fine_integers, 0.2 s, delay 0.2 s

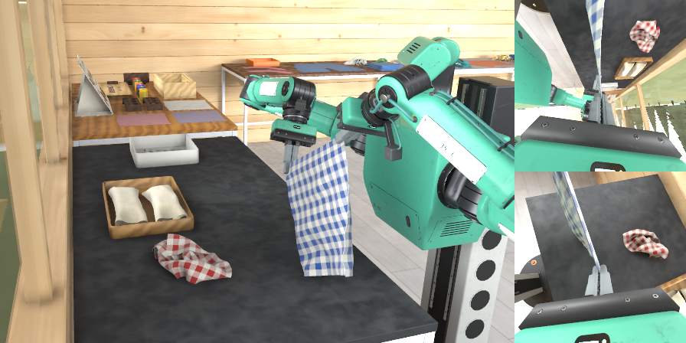R 413 -74 216, 27 44 -85, 96 -19 21, 2. L 398 167 364, 9 -78 -62, 97 -6 22, 2. Base. Camera 905 1086 649, -31 -89 -33, -95 32 2
41304,-7416,21587,-21718,-18902,-7742,186,39819,16710,36411,17669,14922,-6290,179,0,0,0

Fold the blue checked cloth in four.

39238,-10042,26195,-22925,-21277,-4700,0,38420,17157,34209,16002,14630,-8049,105,0,13,2
